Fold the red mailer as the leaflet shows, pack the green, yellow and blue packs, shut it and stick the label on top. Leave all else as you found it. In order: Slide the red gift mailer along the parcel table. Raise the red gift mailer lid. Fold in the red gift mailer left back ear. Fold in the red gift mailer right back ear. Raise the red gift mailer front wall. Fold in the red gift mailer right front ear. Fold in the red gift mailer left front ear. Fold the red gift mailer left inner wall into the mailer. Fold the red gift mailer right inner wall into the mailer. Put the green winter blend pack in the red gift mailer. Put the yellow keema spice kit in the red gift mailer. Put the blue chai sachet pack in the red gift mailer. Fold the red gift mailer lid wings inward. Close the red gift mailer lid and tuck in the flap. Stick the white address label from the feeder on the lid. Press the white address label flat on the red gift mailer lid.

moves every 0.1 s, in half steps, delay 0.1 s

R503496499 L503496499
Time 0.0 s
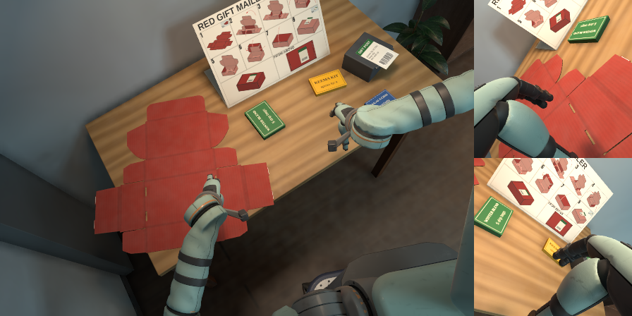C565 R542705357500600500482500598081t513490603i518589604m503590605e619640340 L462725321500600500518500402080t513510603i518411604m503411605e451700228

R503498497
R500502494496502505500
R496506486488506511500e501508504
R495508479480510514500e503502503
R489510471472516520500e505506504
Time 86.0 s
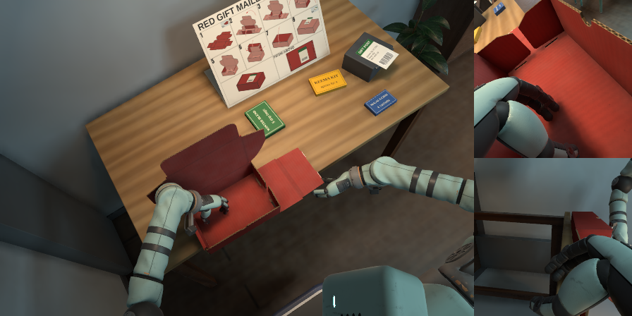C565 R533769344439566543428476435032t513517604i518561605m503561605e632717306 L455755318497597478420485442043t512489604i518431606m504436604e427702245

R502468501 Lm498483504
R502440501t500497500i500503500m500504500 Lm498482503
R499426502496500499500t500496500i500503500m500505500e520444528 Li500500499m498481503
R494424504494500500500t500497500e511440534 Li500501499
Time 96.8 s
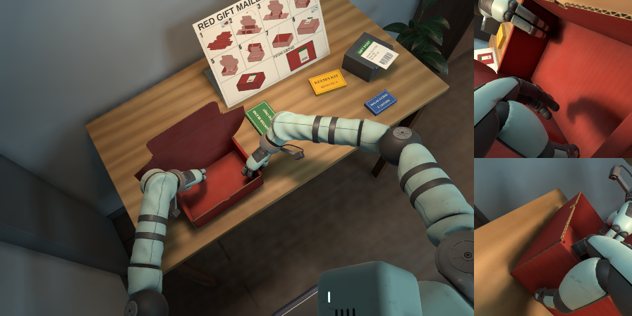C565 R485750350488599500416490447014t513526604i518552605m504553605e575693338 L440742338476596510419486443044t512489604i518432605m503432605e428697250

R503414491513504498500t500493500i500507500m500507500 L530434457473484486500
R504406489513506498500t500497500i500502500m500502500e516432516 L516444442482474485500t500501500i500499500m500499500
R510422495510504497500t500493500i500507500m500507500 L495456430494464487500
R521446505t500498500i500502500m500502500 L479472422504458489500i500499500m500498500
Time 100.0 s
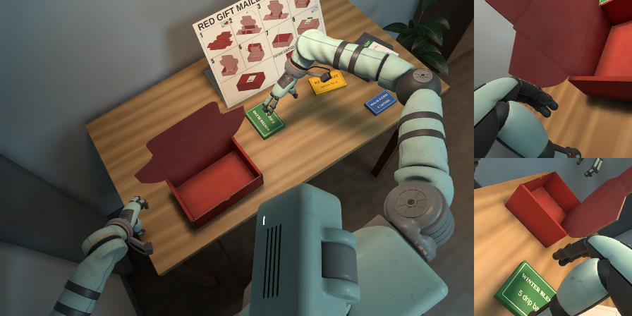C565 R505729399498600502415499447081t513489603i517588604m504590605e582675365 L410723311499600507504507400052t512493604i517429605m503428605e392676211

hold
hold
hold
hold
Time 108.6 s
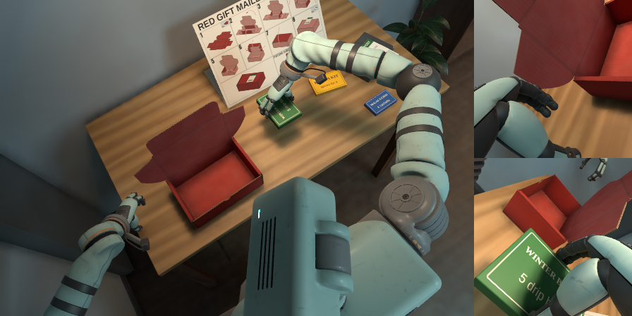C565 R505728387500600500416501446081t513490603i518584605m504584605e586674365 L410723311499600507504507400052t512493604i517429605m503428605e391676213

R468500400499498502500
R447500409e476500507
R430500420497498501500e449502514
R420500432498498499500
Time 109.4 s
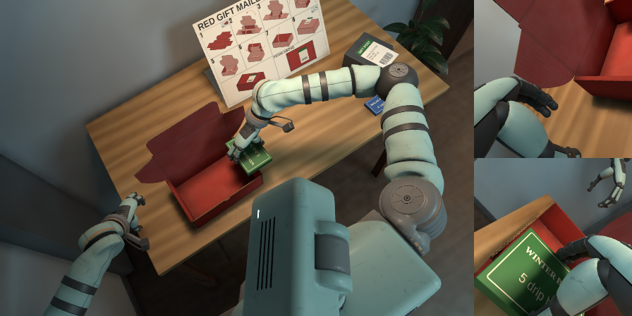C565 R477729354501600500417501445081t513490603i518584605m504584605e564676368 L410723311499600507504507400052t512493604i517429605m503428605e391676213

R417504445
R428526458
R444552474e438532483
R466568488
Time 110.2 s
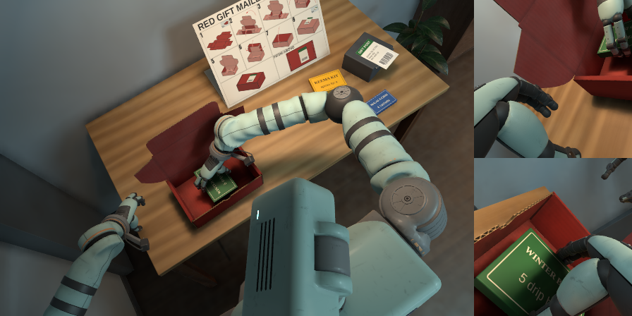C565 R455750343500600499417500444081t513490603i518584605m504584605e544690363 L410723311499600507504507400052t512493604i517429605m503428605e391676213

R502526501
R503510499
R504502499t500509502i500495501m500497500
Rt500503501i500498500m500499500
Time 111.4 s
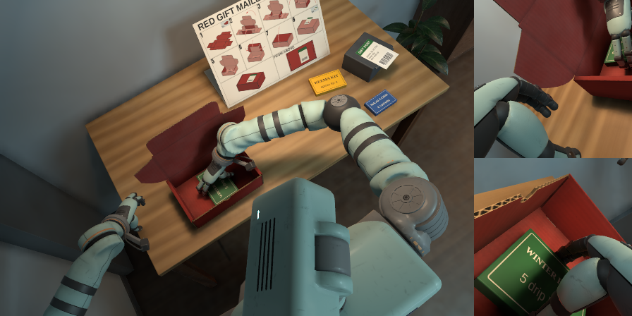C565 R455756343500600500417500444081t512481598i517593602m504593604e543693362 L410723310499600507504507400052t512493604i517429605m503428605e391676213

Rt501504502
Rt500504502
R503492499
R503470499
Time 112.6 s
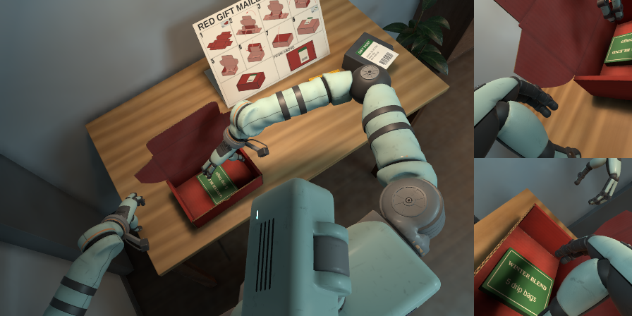C565 R470730349500600500406500466081t512485601i517593602m504593603e566672369 L410723311499600507504507400052t512493604i517429605m503428605e391676213

R594492558500550500500t500501500m500499500
R594492558500548500500
R591492560499548497500
R589494565499548497500
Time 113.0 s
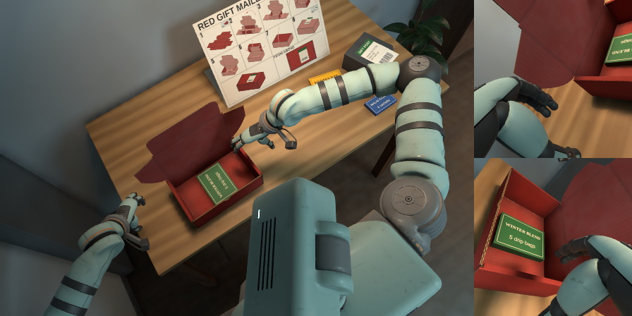C565 R491729362499600500400499504081t513486601i517593602m504593603e588666365 L410723311499600507504507400052t512493604i517429605m503428605e391676213

R584494570500546500500
R577494578500544500500
R571496582501544498500
R568498585501542498500
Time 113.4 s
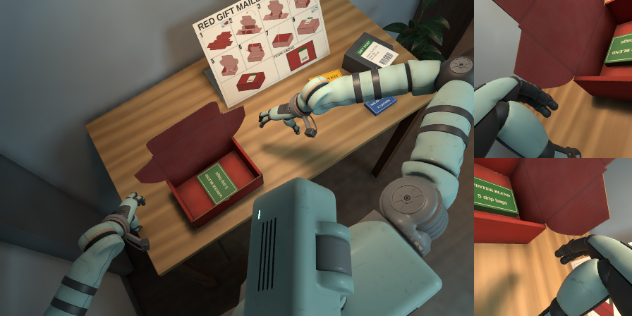C565 R509728379499600499407500538081t513486601i517593602m504593603e601662358 L410723311499600507504507400052t512493604i517429605m503428605e391676213

R567498587501542498500
R565498586501542498500
R565498586502542501500e508488494
R567496587502542501500e502490494
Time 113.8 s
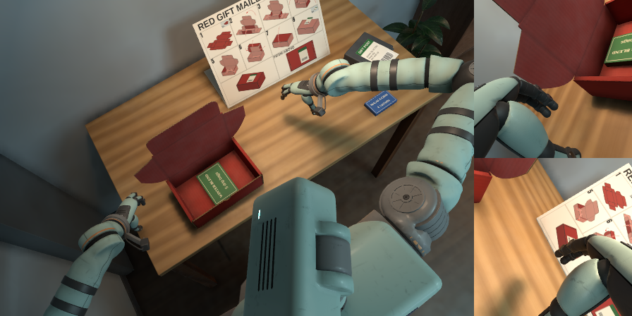C565 R524729398500600499424500565081t513486601i517593602m504593603e606660355 L410723311499600507504507400052t512493604i517429605m503428605e391676213

R565496586501542498500e498500499
R565498586501542498500e494506504
R564498588503542499500e489510507
R563508586503540499500
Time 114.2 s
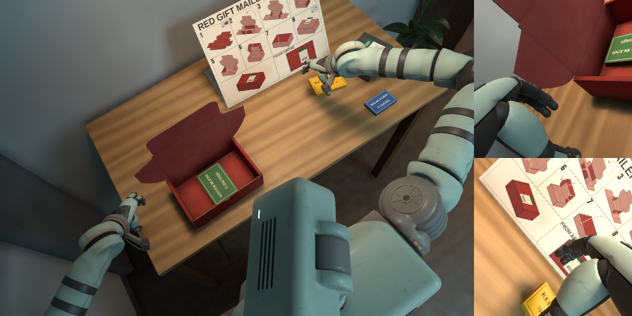C565 R538729418500600499449501586081t512486601i517593602m504593603e606660355 L410723311499600507504507400052t512493604i517429605m503428605e391676213

R558522577503536499500
R538550549500524500500
R514566520500512500500
R503546503
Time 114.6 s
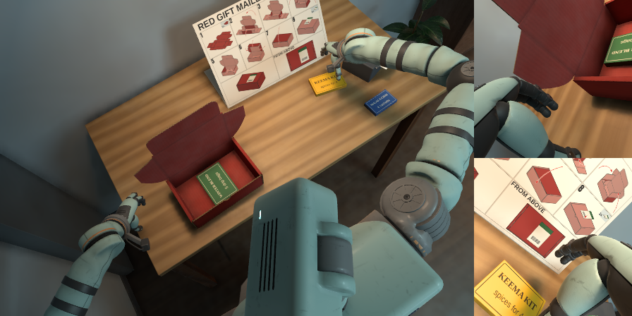C565 R549737432499600499470501595081t512486601i517593602m504593603e602666358 L410723311499600507504507400052t512493604i517429605m503428605e391676213

R501514498503500499500
hold
hold
hold
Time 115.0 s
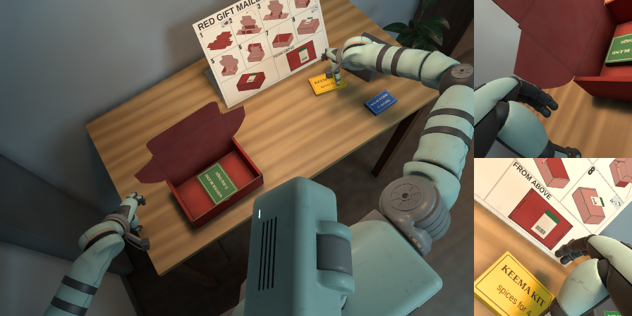C565 R549741432500600500470500596081t512486601i517593602m504593603e602667359 L410722311499600507504507400052t512493604i517429605m503428605e391676213

hold
R498498499
R496498499
hold
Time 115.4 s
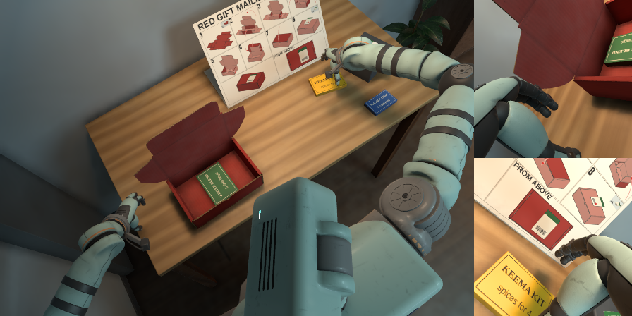C565 R549741432500600500470500595081t512486601i517593602m504593603e601668359 L410723311499600507504507400052t512493604i517429605m503428605e391676213

hold
hold
R501522498t500501501m500501500
R502548501t500504501i500499500m500499500
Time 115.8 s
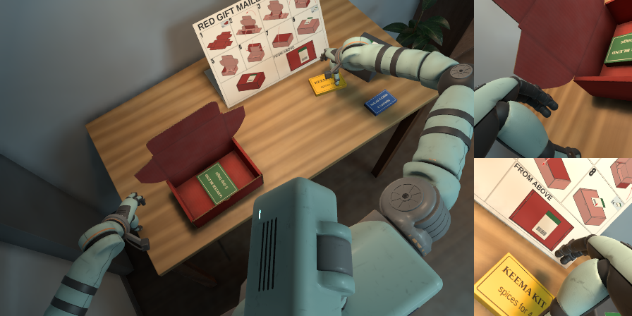C565 R548743432500600500470500595081t512486602i517593602m504593603e601669359 L410722311499600507504507400052t512493604i517429605m503428605e391676213

R502554501t500502501i500500501m500499501
R501548498t500504502i500498502m500496502
R501540496i500496502
R501530498t501500500i500497501m499500500
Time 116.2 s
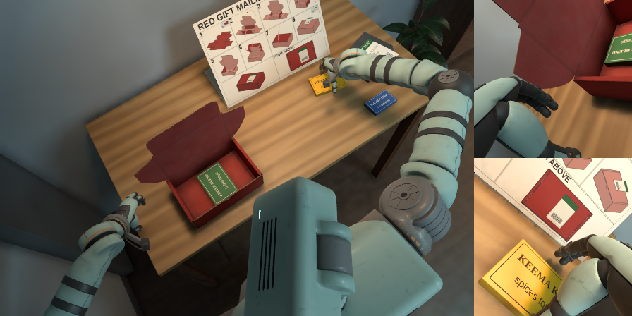C565 R549754432500600500470500595081t513490603i517591604m504590605e598675360 L410723311499600507504507400052t512493604i517429605m503428605e391676213

R501514498t500504501i500495502m500499500
R501502498t500501500i500499500m500497500
Rt500499500i500501500m500499500
R501496498500498500500t500507502i500494502m500494501
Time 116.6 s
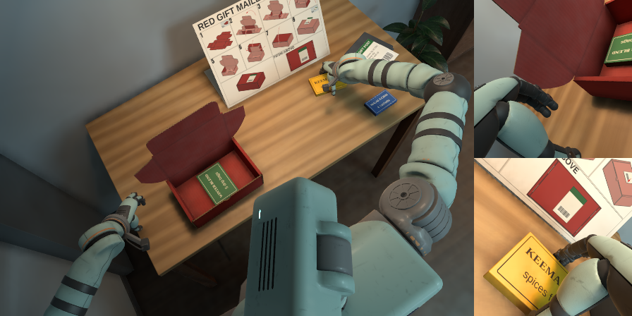C565 R548757433500600500470500595081t513492604i517587605m503588605e597677360 L410723311499600507504507400052t512493604i517429605m503428605e391676213

Rt500502501i501498501m500496501
hold
Rm500498500
Rt500502500i500498500m500497500
Rt500503501i499500500m500499500
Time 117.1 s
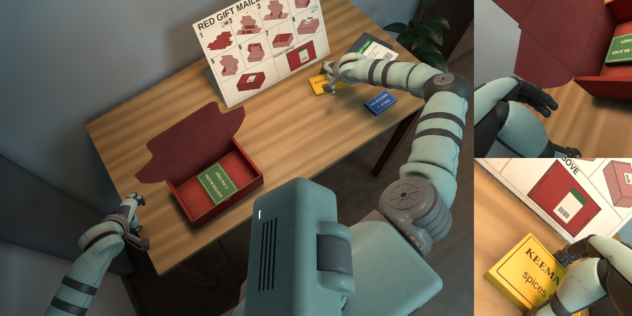C565 R548757433500600500469500595077t513495605i518583606m503585605e597677360 L410723311499600507504507400052t512493604i517429605m503428605e391676213

Rt500508501i500498500m500498500
Rt500506501
Rt500506501i500498500m500498500
Rt500505500i500496501m500496500
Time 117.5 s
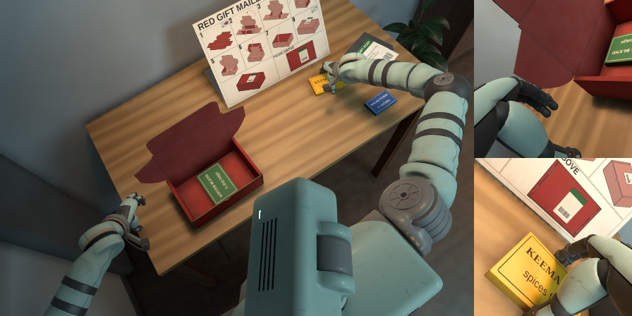C565 R549757433500600500469500595068t513501606i518582606m503582605e597677360 L410723311499600507504507400052t512493604i517429605m503428605e391676213

Rt500506500i500495501
Rt500507500i499494501m500496500
Rt500507500i499493500
Rt500508500m500497500
R501494496m500497500
R501488496t501509500i500494500m500496500
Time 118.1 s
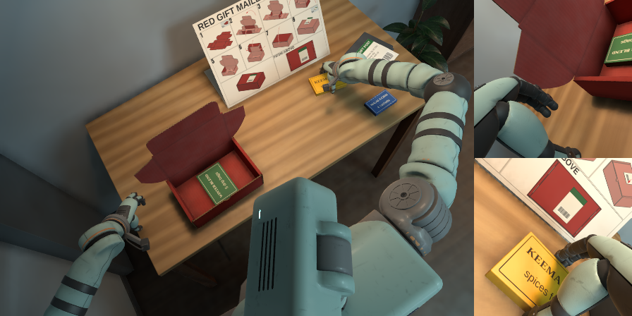C565 R549757433500600500469500595066t513502605i517580606m503580605e598677360 L410723311499600507504507400052t512493604i517429605m503428605e391676213

R501476498t501510500i500493501
R501464498
R499454497
R499446497
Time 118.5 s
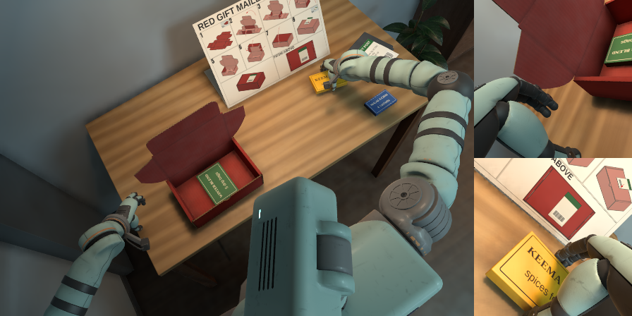C565 R549751433500600500469500595065t513502605i517580606m503580605e599673360 L410723311499600507504507400052t512493604i517429605m503428605e391676213

R501456498
R501478498
hold
R501496498
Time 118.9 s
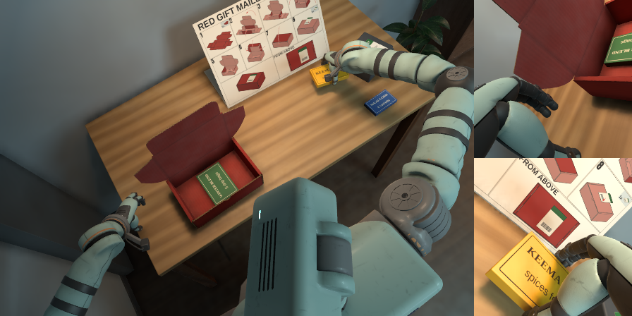C565 R549745432500600500469500595065t513502605i517580606m503580605e600670359 L410723311499600507504507400052t512493604i517429605m503428605e391676213

hold
R501476498e497488503
R499442497e506468496
R490424481
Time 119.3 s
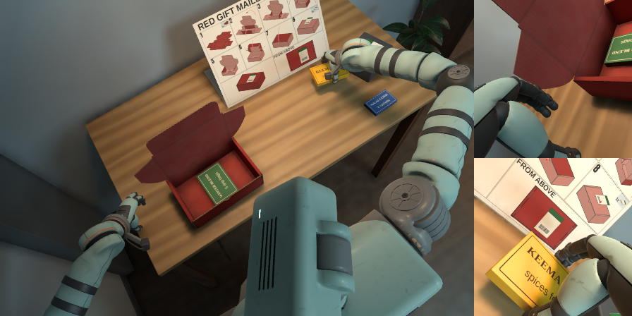C565 R548739433500600500469500595065t513502605i517580606m503580605e601667359 L410723311499600507504507400052t512493604i517429605m503428605e391676213

R471426456500498500500
R454446433500494500500
R442474418500492500500
R438492412500492500500
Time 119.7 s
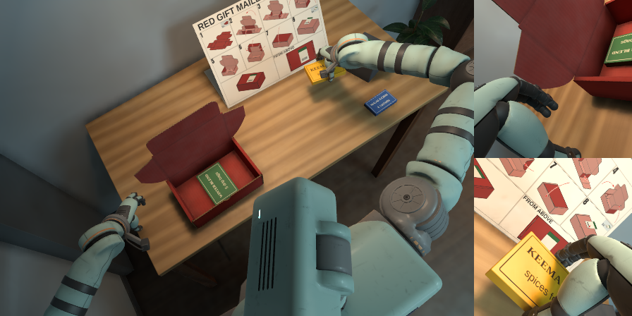C565 R539728420500600501466500594065t513502605i517580606m503580605e605661356 L410722310499600507504507400052t512493604i517429605m503428605e391676213

R436498412498492499500
R434498411497492501500
R434498409499492502500
R436498410500492500500e471504517
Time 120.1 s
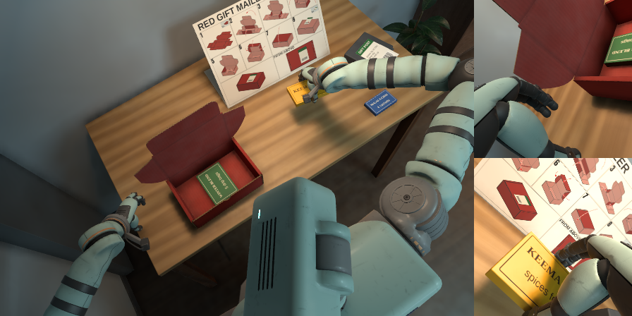C565 R523729398500600501460499592065t513502605i517580606m503580605e602661358 L410723311499600507504507400052t512493604i517429605m503428605e391676213

R436496410498492499500
R438496410498492499500
R438498410497492501500
R433498413499492502500
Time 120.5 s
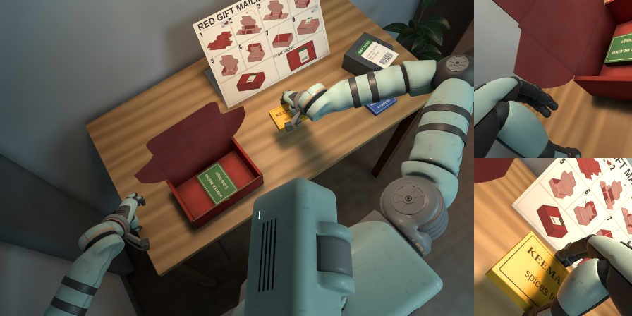C565 R509728379500600500455500589065t513502605i517580606m503580605e593664362 L410723311499600507504507400052t512493604i517429605m503428605e391676213

R430498416500492500500
R425498423500492500500e410514526
R421498430500494500500e402514520
R415500434498494499500e394514513
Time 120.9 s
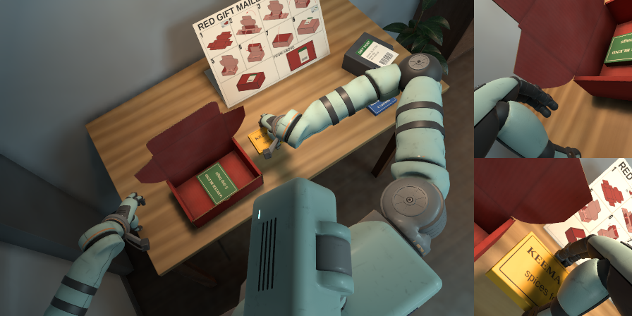C565 R494729365500600501451500587065t513502605i517580606m503580605e574667368 L410723311499600507504507400052t512493604i517429605m503428605e391676213

R413500435497494501500
R414500436499494502500
R414498438499494502500
R416502439500494500500
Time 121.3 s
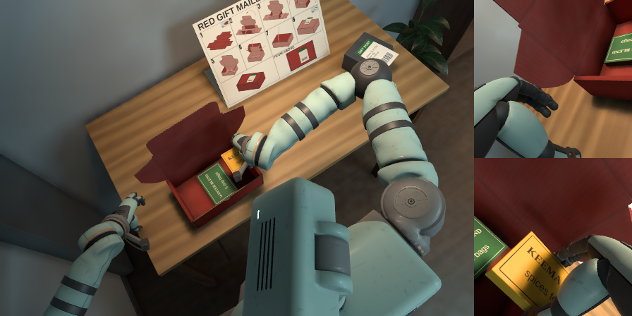C565 R471730349500600499446501584065t513502605i517580606m503580605e550670367 L410723311499600507504507400052t512493604i517429605m503428605e391676213

R417510441502494501500
R429528456501494503500
R451556476
R473572493
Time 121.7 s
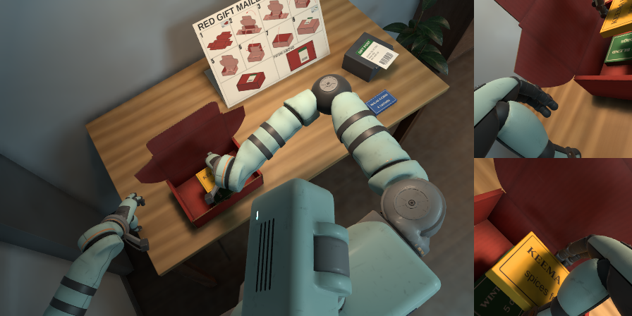C565 R457739341501600500444500583065t513502605i517580606m503580605e533677362 L410723310499600507504507400052t512493604i517429605m503428605e391676213

R489572500
R499560504
R504540501
R503518499
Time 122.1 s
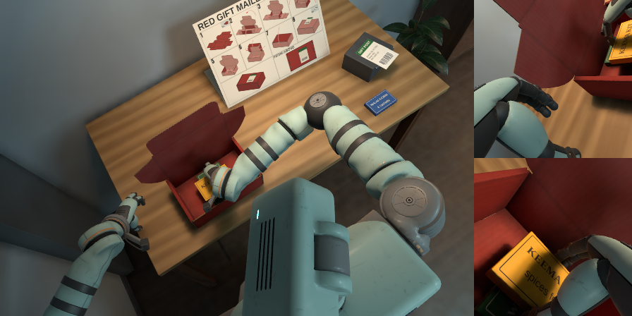C565 R456750341500600500444500583065t513502605i517580606m503580605e531686359 L410723311499600507504507400052t512493604i517429605m503428605e391676213

R503506499
Rt500505500i500496500m500498500
Rt500501500i500499500m500499500
Rt500499500i500501500m500501500
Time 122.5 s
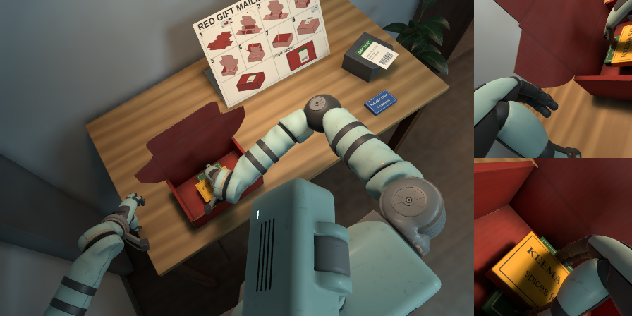C565 R456751341500600500444500583066t513501605i517580606m503580605e531687359 L410723310499600507504507400052t512493604i517429605m503428605e391676213

Rt500499500i500502500m500502500
Rt500498500i500503500m500503500
Rt500498500i500503500m500503500
Rt500494500i500504500m500504500
Ri500502500
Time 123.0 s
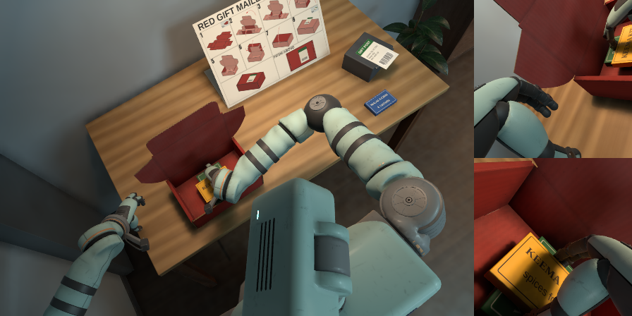C565 R456751341500600500444500583073t513498605i518584605m503583605e531687359 L410723310499600507504507400052t512493604i517429605m503428605e391676213

hold
Rt500499500
R503482499
R505458498e498470506
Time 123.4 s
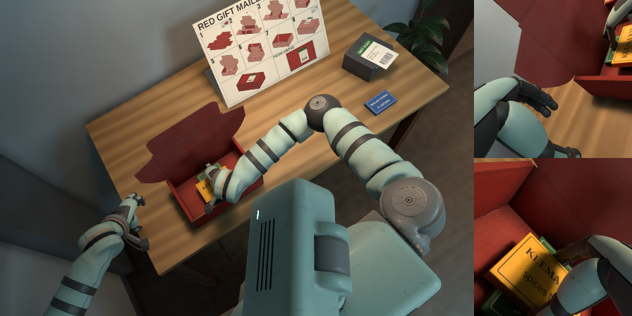C565 R456751341500600500444500583080t513493604i518586605m503586605e531686359 L410723310499600507504507400052t512493604i517429605m503428605e391676213

R508434494e499452510
R514414490
R534418501
R564446523
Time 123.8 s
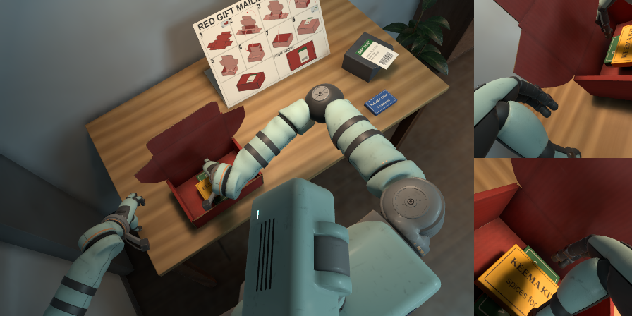C565 R459734341499600500444500583080t513493604i518586605m503586605e534675362 L410723310499600507504508400052t512493604i517429605m503428605e391676213

R587472541
R595488548
R595496550499502497500
R595498550
